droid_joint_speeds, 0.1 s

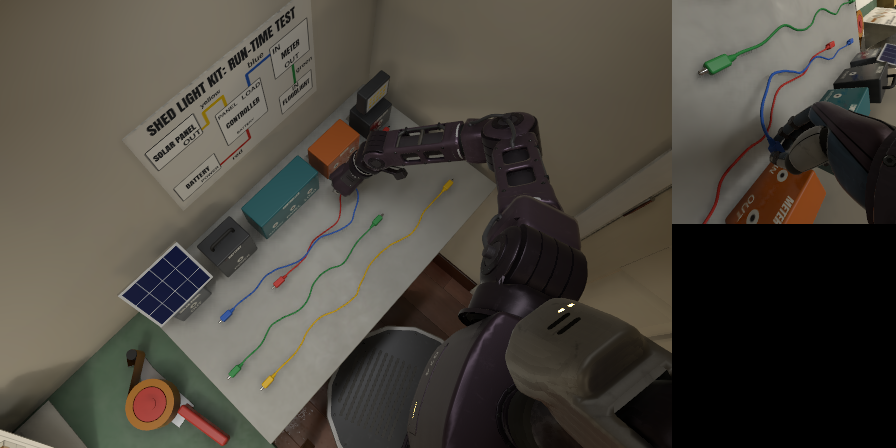R joints 9 62 -42 82 70 -33 -75, 400 -399 55, 28 -46 -85, 31 88 -37, 9, tips 13 28 104, 20 50 106, 5 50 105, -8 36 47, -18 35 43. Torso joints 879. Base. Camera 227 45 1075, 14 -30 -94, -91 -41 0

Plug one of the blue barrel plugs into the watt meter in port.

[0.05, -0.02, -0.01, -0.08, 0.16, -0.03, -0.21, 1.00, 0.000, 0.000, 0.000, 0.000, 0.000, 0.000, 0.000, 0.000, 0.000, 0.000, 0.000, 0.000, 0.000, 0.000, 0.000, 0.000, 0.000, 0.000, 0.00]
